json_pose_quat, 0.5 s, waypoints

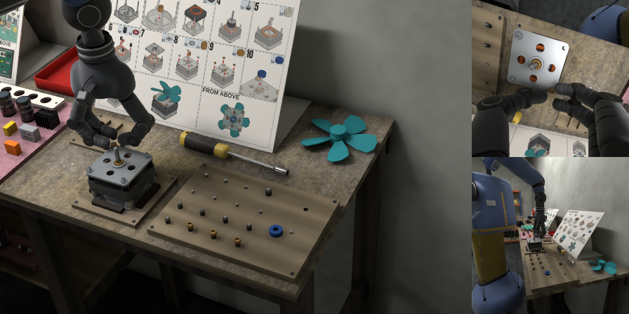R 604 64 62, -1 -1 -100, -93 36 0, 9, tips 0 -17 158, 15 15 160, -15 14 160. Camera 787 -917 766, 2 79 -62, 99 -9 -7
{"arm": {"position": [0.604, 0.064, 0.062], "rotation": [0.005, 0.567, -0.824, 0.002], "gripper": 0.009, "thumb": [0.000, -0.017, 0.158], "index": [0.015, 0.015, 0.160], "middle": [-0.015, 0.014, 0.160]}}

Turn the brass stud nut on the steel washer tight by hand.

{"arm": {"position": [0.596, 0.062, 0.062], "rotation": [0.004, 0.891, -0.455, 0.001], "thumb": [0.000, -0.016, 0.159], "middle": [-0.015, 0.015, 0.160]}}
